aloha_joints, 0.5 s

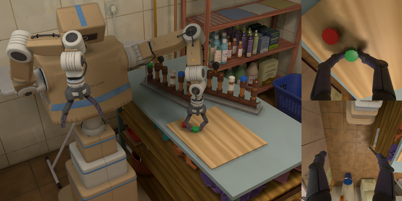R joints 149 3 -120 77 -84 60 61, 383 -144 1116, 0 0 -100, 0 100 0, 126, tips 0 -74 146, 0 74 147. L joints -48 131 26 111 -52 12 26, 355 413 825, 0 0 -100, 44 90 0, 28, tips 0 22 145, 0 -23 146. Torso joints 425. Base. Camera 1409 -399 1826, -75 40 -53, 49 87 -4
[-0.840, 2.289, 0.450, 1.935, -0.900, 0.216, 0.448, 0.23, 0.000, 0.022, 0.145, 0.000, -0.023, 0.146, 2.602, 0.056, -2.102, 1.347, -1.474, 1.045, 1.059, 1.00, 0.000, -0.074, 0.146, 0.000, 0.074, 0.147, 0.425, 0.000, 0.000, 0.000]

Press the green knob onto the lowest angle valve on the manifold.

[-0.621, 2.237, 0.401, 1.981, -1.024, 0.321, 0.397, 0.10, 0.000, -0.019, 0.119, 0.000, 0.033, 0.102, 2.602, 0.056, -2.100, 1.348, -1.475, 1.044, 1.060, 1.00, 0.000, -0.074, 0.146, 0.000, 0.074, 0.147, 0.425, 0.000, 0.000, 0.000]
